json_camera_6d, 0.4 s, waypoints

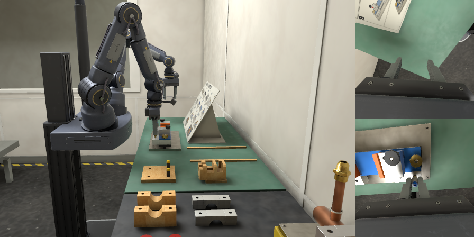R -106 63 1307, 0 97 24, 4 24 -97, 15. L -50 -134 1769, 1 97 23, -91 10 -40, 60. Base. Camera 449, 0 -97 -24
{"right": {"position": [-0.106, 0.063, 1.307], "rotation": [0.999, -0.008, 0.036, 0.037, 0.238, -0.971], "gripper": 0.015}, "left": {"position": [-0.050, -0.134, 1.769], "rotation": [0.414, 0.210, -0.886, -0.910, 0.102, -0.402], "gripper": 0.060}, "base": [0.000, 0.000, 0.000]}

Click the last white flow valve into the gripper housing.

{"right": {"position": [-0.106, 0.072, 1.309], "rotation": [0.999, -0.007, 0.036, 0.037, 0.238, -0.971], "gripper": 0.000}, "left": {"position": [-0.050, -0.134, 1.770], "rotation": [0.414, 0.210, -0.885, -0.910, 0.102, -0.402], "gripper": 0.060}, "base": [0.000, 0.000, 0.000]}
